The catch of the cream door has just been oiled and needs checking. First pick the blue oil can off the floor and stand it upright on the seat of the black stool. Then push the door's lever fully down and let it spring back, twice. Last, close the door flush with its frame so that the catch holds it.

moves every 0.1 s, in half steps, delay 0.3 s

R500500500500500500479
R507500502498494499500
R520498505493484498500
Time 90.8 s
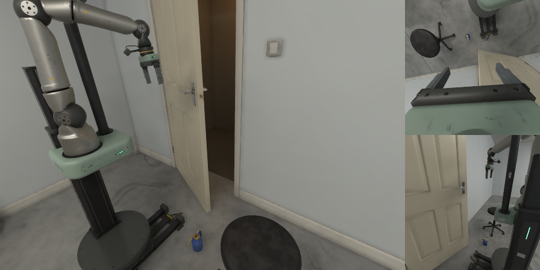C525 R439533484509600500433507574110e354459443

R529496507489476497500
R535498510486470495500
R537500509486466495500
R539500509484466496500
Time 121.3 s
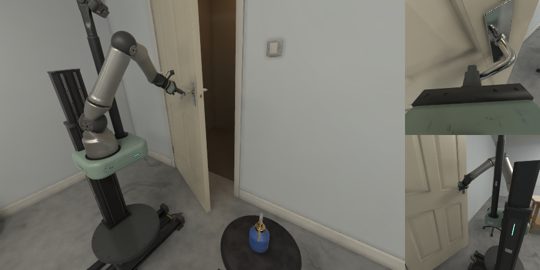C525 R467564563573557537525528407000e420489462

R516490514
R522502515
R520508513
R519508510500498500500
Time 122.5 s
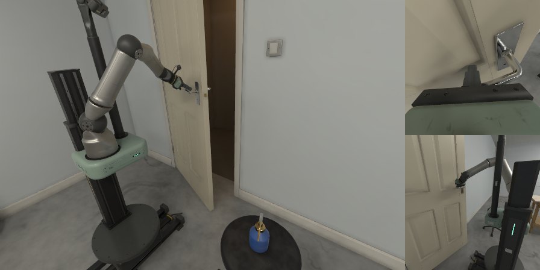C525 R478560571573557538527527407000e424492465

R558540526496494499500e538544521
R559530528496494499500e535542524
R558520535498492499500e531540523
R559512538498494499500e526540528
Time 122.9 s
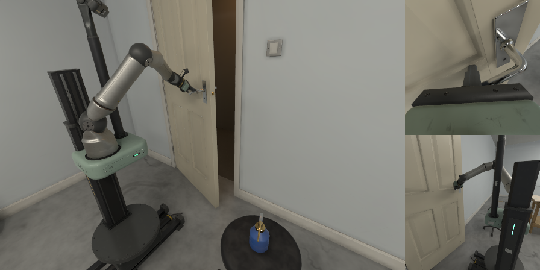C525 R489567577572557540531525408000e433500469

R558508541498494499500e524542531
R554506540498492499500
R551504539498492500500
R547504538500492500500
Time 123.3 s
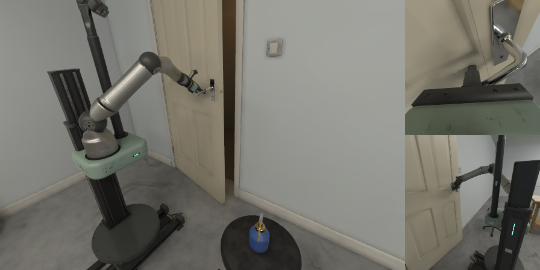C525 R502570585571557542536522409000e440509475

R542504537500492500500
R536502534500492500500
R533502531502492500500
R527502526502492500500e513536519
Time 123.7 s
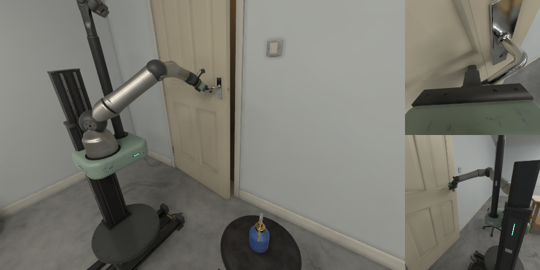C525 R513571594568557546542521412000e444518482

R522502523500494500500
R520500520500496500500
R517500518500496500500
R514500515
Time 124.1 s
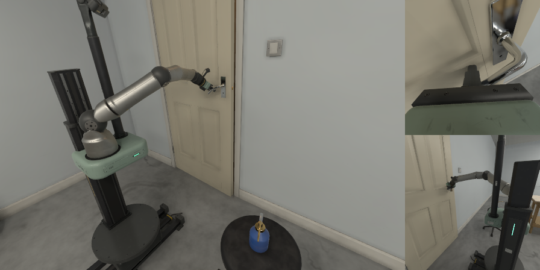C525 R519571601564557550548521415000e446526488

R512500514502498500500
R511500512502496500500
R511500512
hold
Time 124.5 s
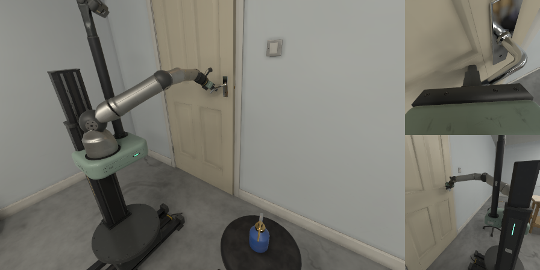C525 R523571604563558552550521416000e447531492

hold
hold
hold
hold
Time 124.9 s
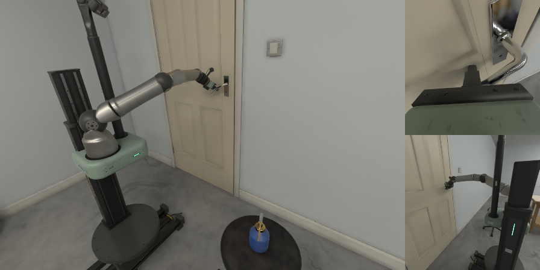C525 R524571606562558553551521417000e447534495

R503500503
R506500507500498500500
R509500510
R509500510501498498500
R506500509501498498500
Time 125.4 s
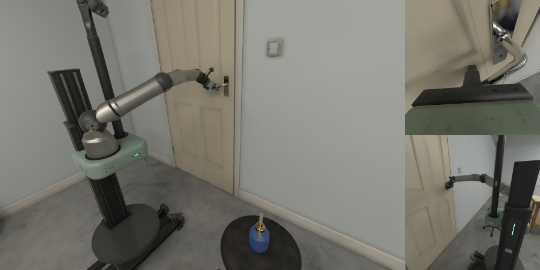C525 R525571607562558553551521417000e447534495

R506502507500498500500
R506502509
R509502510500498500500
R500502500
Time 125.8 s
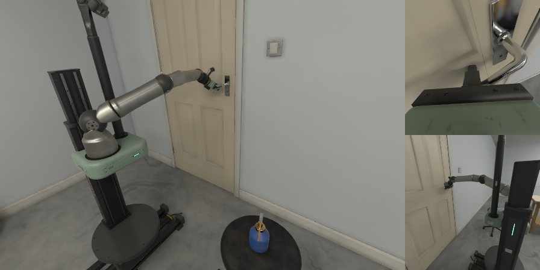C525 R526571609562557554553521418000e446536497

R500502500
hold
hold
hold
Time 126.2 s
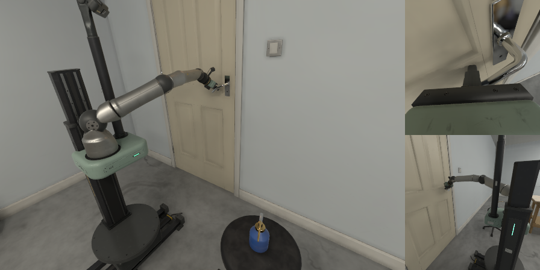C525 R526571609561558554553521418000e446537498

hold
R499484504502500500500
R496466507
R496450509
R497444505
R498448499
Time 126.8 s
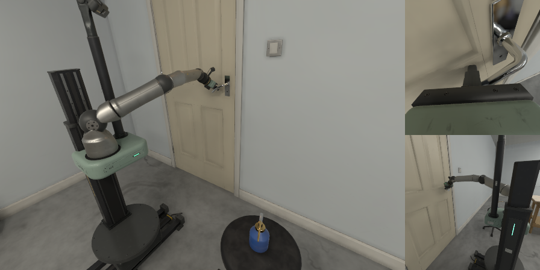C525 R526570609561558554553521418000e446537498

R493456489
R481466474
R469470458e506448434
R459474446502500500500e503440423
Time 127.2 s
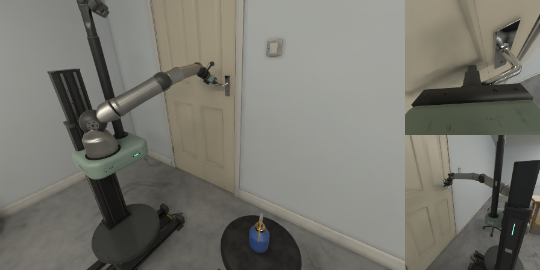C525 R525560609561558554553521418000e444533499

R452480442e494436419
R452482442e487440427
R458486451e485452442
R476492471
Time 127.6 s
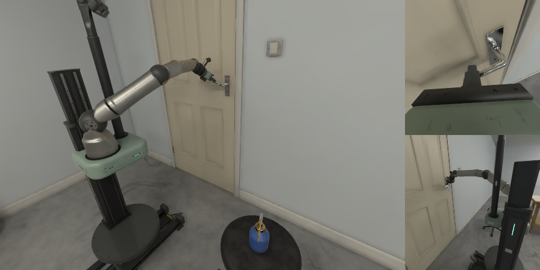C525 R519554601561557555553522418000e444522486

hold
R500502500
hold
R497500497500500500540
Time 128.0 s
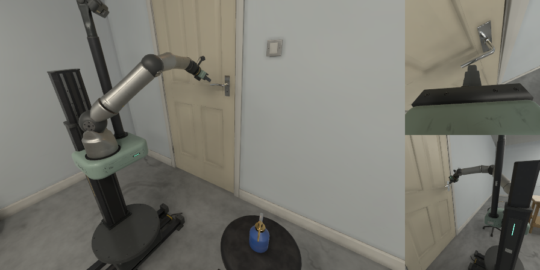C525 R510550591561556555553522418000e442512474

R488500485500500500540
R476498469500500500540
R467498459500500500540
R464500456500500500540
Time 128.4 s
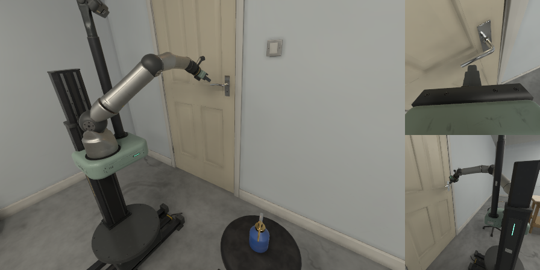C525 R510551590561557555553522418000e442511473

R472500464500500500540e485476465
R482500478498500500530
R493502489
hold
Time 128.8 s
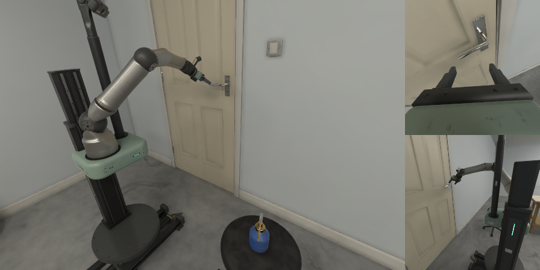C525 R503550582561556555553522418080e437504465

R500502500
hold
hold
hold
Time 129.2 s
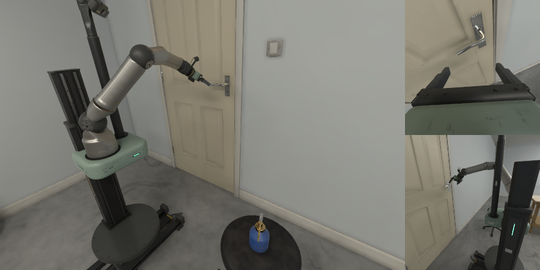C525 R501550579561557555553521418110e436502462

hold
hold
hold
hold
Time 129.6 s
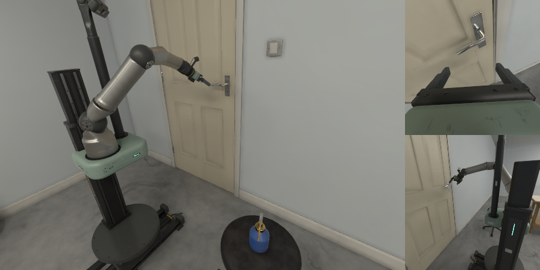C525 R501551579561557555553521418110e436502462

hold
hold
hold
hold
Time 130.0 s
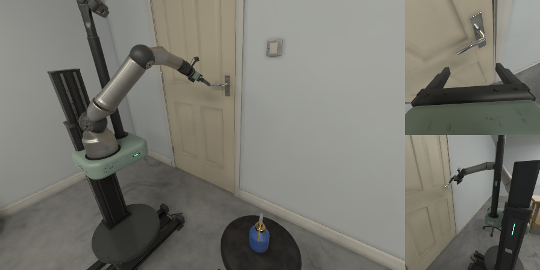C525 R501551579561557555553521418110e436502462

done
